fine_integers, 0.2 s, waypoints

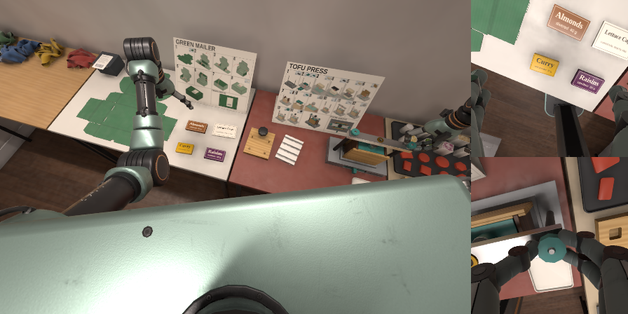R 357 -739 206, 0 0 -100, -55 -84 0, 19, tips 0 -18 145, 12 17 146, -12 20 147. L 590 191 266, 0 0 -100, 0 -100 0, 126, tips 0 75 145, 12 -74 147, -12 -74 147. Base. Camera 114 -10 832, 39 -4 -92, -11 -99 0
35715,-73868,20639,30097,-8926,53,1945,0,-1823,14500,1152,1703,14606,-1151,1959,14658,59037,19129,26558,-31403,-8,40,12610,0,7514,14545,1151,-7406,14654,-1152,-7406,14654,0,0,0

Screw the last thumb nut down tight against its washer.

35541,-73813,20743,28268,-13669,18,493,0,1414,12700,1152,-761,13434,-1151,-849,13374,59000,19174,26561,-31409,-10,25,12610,0,7516,14543,1152,-7410,14652,-1151,-7410,14652,-23,14,-1
